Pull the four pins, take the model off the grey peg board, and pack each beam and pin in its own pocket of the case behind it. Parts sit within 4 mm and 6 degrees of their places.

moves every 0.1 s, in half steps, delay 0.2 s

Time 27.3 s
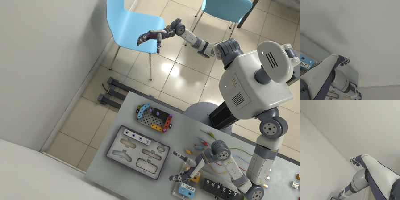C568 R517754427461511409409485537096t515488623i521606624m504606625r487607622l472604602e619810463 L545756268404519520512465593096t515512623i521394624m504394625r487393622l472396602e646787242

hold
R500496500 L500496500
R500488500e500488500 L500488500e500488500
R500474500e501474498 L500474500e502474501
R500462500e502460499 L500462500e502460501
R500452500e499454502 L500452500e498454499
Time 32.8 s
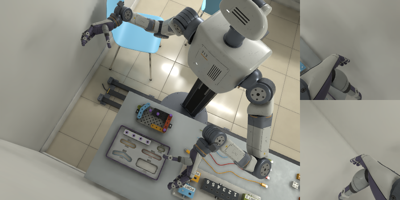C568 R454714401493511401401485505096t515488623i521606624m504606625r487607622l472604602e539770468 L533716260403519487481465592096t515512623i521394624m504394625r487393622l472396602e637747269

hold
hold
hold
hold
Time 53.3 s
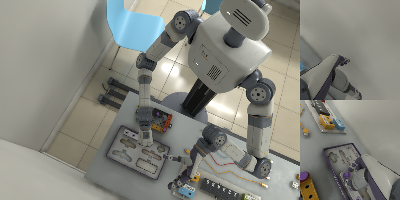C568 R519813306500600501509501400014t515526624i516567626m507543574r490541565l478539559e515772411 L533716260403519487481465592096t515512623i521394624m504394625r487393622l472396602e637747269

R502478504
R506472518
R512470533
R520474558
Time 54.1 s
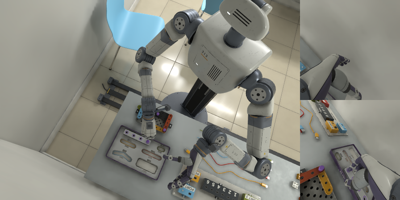C568 R523805320500600501509501400014t515526624i516567626m507543574r490541566l479540559e514772421 L533716260403519487481465592096t515512623i521394624m504394625r487393622l472396602e637747269

R536502595500498500500
R532508586
R525512573
R519514552
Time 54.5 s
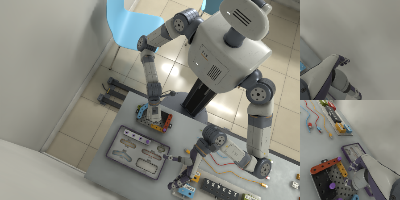C568 R531805340500600500510500400014t515526624i516567626m507543574r490541566l479540559e516772441 L533716260403519487481465592096t515512623i521394624m504394625r487393622l472396602e637747269

R512516533
R506512515
R502506504
hold
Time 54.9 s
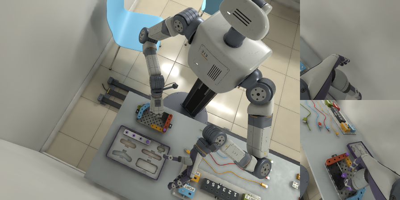C568 R534808350500600500510500401014t515526624i516567626m507543574r490541566l479540559e518769453 L533716260403519487481465592096t515512623i521394624m504394625r487393622l472396602e637747269

hold
hold
hold
R501512496
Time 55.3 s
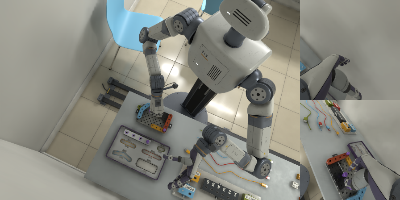C568 R534808350500600500510500401014t515526624i516567626m507543574r490541566l479540559e518769454 L533716260403519487481465592096t515512623i521394624m504394625r487393622l472396602e637747269

R502524491
R504528493
R501522496t500505500i500495500
R501516498
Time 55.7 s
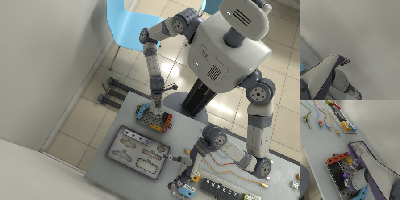C568 R534810349500600501510500401014t515526624i516567626m507543574r490541566l479540559e519770453 L533716260403519487481465592096t515512623i521394624m504394625r487393622l472396602e637747269

R500512500t500505500i500495500
Rt500504500i500494500
Rt500504500i500495500
Rt500499500i500494500
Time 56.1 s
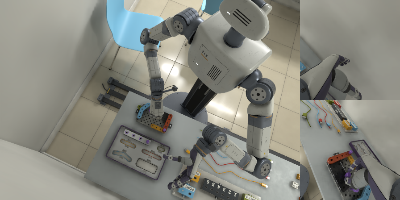C568 R535814348500600501510501401007t515531624i516562626m507543574r490541566l479540559e520770453 L533716260403519487481465592096t515512623i521394624m504394625r487393622l472396602e637747269

Rt500506498i501493498
Rt502517494i503483493m500500497r500500498l500500498
Rt503527489i505475487r500500497
R500500500t503528488i505474487m500500497l501500497
Ri505474487m500500497r500500497
